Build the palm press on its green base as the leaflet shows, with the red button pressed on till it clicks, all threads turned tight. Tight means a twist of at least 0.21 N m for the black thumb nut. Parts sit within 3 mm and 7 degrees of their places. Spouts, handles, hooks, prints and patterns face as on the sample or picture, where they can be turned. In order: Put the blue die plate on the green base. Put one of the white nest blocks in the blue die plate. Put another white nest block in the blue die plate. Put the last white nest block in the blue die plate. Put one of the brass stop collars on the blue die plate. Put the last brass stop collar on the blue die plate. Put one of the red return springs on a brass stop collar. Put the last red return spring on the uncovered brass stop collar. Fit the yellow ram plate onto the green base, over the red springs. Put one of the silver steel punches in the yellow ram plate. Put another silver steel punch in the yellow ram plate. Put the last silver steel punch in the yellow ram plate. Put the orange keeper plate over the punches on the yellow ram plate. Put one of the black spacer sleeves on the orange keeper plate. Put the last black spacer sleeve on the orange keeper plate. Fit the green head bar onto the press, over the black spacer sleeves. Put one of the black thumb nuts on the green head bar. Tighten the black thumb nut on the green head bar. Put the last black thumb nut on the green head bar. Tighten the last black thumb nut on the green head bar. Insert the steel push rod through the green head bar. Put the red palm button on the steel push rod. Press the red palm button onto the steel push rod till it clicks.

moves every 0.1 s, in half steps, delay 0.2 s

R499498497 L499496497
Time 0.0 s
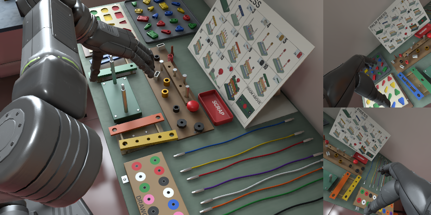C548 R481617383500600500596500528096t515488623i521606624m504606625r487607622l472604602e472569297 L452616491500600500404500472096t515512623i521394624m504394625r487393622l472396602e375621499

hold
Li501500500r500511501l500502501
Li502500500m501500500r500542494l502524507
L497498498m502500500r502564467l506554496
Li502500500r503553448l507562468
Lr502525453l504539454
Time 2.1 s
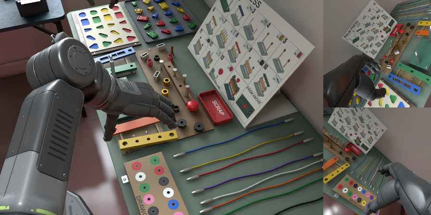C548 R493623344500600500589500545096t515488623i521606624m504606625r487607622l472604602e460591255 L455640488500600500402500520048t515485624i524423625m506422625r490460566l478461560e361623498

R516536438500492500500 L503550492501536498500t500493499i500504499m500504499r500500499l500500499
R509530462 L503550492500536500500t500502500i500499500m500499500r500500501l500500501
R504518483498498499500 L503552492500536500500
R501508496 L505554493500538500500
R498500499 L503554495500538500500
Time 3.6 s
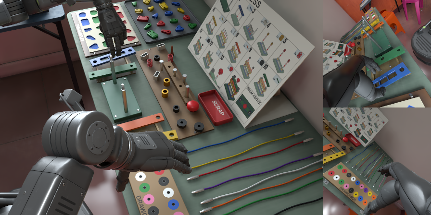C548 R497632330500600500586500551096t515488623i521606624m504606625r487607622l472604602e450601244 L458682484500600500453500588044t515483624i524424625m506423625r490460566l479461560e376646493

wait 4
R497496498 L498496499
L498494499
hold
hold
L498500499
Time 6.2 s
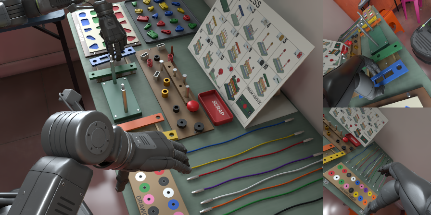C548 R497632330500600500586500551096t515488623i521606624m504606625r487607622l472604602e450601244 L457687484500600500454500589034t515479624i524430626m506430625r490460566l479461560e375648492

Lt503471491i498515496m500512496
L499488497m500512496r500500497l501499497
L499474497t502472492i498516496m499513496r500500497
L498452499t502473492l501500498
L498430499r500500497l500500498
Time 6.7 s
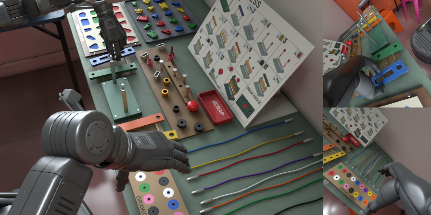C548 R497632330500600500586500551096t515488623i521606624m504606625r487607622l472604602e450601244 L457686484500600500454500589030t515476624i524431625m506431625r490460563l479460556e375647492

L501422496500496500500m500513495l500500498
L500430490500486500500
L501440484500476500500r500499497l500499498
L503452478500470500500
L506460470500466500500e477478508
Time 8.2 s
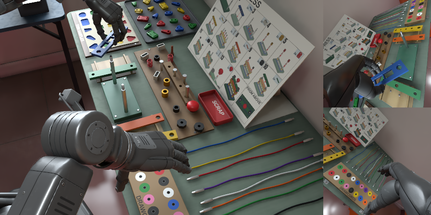C548 R497632330500600500586500551096t515488623i521606624m504606625r487607622l472604602e450601244 L462654462500600500406500535030t515477624i524432626m506431625r490458556l478458551e374637496

L509490452500464500500
L509492452500464500500
L509492452500464500500
L510494454500464500500
L509498452500464500500e575510476
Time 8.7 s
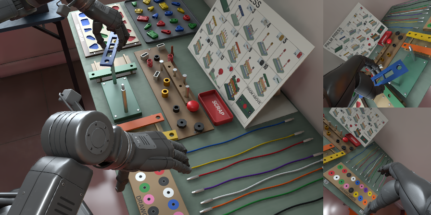C548 R497632330500600500586500551096t515488623i521606624m504606625r487607622l472604602e450601244 L465652449500600500400500501030t515477624i524432626m506431625r490458556l478458551e389642492

L510500451500464500500e572498477
L509504452500468500500e568492476
L507508459500476500500e551488482
L504516469500486500500e533486491
L503512482498494499500e513488499
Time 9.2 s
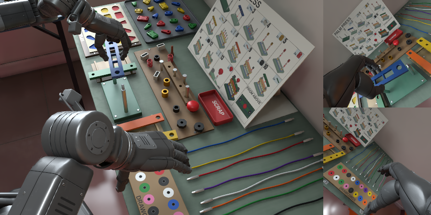C548 R497632329500600500586500551096t515488623i521606624m504606625r487607622l472604602e450601244 L468653436500600501405500470030t515477624i524432626m506431625r490458556l478458551e407642486

L500506493e503494499
hold
L497498501500500500500
L497498501
hold
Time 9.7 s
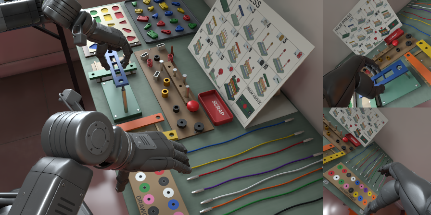C548 R497632329500600500586500551096t515488623i521606624m504606625r487607622l472604602e450601244 L469655433500600500406500466030t515477624i524432626m506431625r490458556l478458551e408640486

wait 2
L499500502500498500500
L501500503501496498500e499490504
L501500503e498488506
hold
L499504502
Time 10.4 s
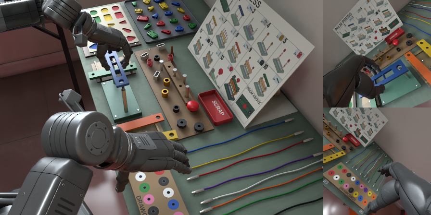C548 R497632329500600500586500551096t515488623i521606624m504606625r487607622l472604602e450601244 L469655433501600501407501464030t515477624i524432626m506431625r490458556l478458551e408639487

L499508502e494494505
L497510501e494494505
L497506501e495498504
L498504499
L498500499
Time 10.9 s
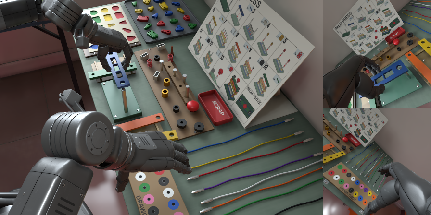C548 R497632329500600500586500551096t515488623i521606624m504606625r487607622l472604602e450601244 L469658434501600501407501464030t515477624i524432626m506431625r490458556l478458551e407638488

hold
hold
L497502501
L497506501
L497510501497500501500
L498512499
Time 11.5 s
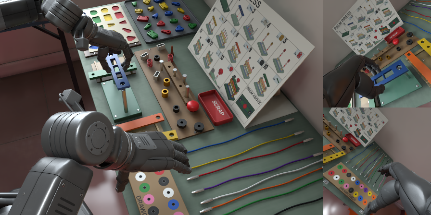C548 R497632329500600500586500551096t515488623i521606624m504606625r487607622l472604602e450601244 L469659434501600501407501464030t515477624i524432626m506431625r490458556l478458551e407639488

L499514502
L499514502
L497508501
hold
hold
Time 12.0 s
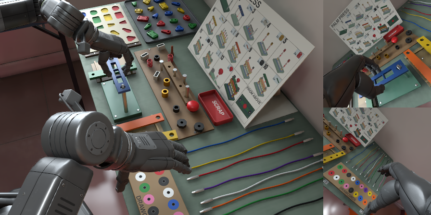C548 R497632329500600500586500551096t515488623i521606624m504606625r487607622l472604602e450601244 L469663433501600500407500464030t515477624i524432626m506431625r490458556l478458551e405641488

hold
L500514500
L500532500
L497548501
L497560501
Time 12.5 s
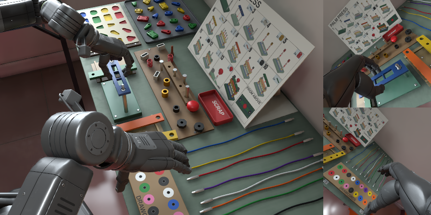C548 R497632329500600500586500551096t515488623i521606624m504606625r487607622l472604602e450601244 L469666433501600500407500464030t515477624i524432626m506431625r490458556l478458551e404642488

L497566501
L497562501
L497552501e485514497
L498538499
L499518502
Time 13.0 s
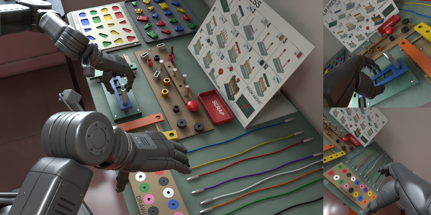C548 R497632329500600500586500551096t515488623i521606624m504606625r487607622l472604602e450601244 L469683433501600500407500464030t515477624i524432626m506431625r490458556l478458551e398649487

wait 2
L498496499
L498498499t502479494i499512497m499509497r500499500
Lt501493499i500504499m500503499
Lt500501500i500499500m500499500r500501500
Lt500501500r500501500
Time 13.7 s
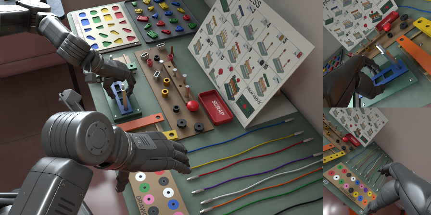C548 R497632329500600500586500551096t515488623i521606624m504606625r487607622l472604602e450601244 L469686433501600500407501464031t515477624i524431626m506431625r490457556l478458551e397649487

Lt500501500i500498500m500498500
Lt500502500i500498500m500498500
Lt500504500i500494500m500495500r500500501l500501501
Lt500503500i500496500m500497500r500502503
Lt500501500m500498500r500501506l500501504
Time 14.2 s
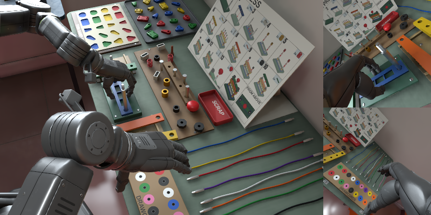C548 R497632329500600500586500551096t515488623i521606624m504606625r487607622l472604602e450601244 L469686433501600500407501464038t515481624i524428626m506427625r490458556l478459551e397649487

Ll501501503
L497496501r500500503l501501506
L497482501r500500502
L499464502r500500502l500501504
L500440500r500500502l500500502
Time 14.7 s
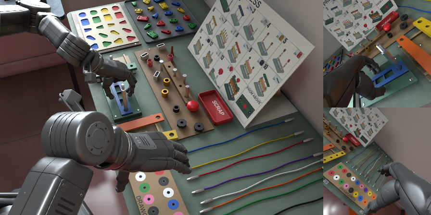C548 R497632329500600500586500551096t515488623i521606624m504606625r487607622l472604602e450601244 L469684433501600499407500464041t515482624i524425626m506426625r490460563l479461557e397649487

L498420499r500500502
L499406502r500500502l501500501
L503408509e530458506
L514426532e511458512
L525450559e486466517
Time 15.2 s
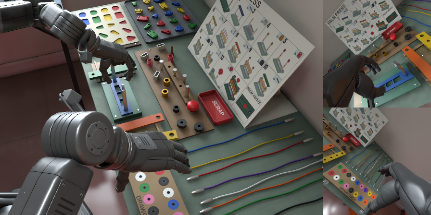C548 R497632329500600500586500551096t515488623i521606624m504606625r487607622l472604602e450601244 L470664434501600500407501464041t515482624i524425626m506426625r490460566l479461560e404641488

L536476578500496500500e472476519
L539496588500494500500
L541510592500490500500
L542518590501488498500
L542526587501486498500
